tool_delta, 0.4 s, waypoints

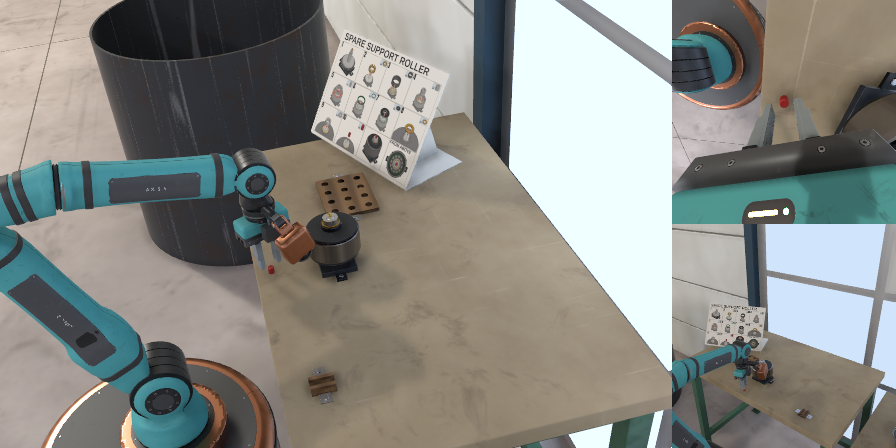R -248 1026 1305, 1 100 0, 82 0 57, 28. Base. Camera 1063, -6 59 81, 100 10 0

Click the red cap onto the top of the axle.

R500500518 B500500500
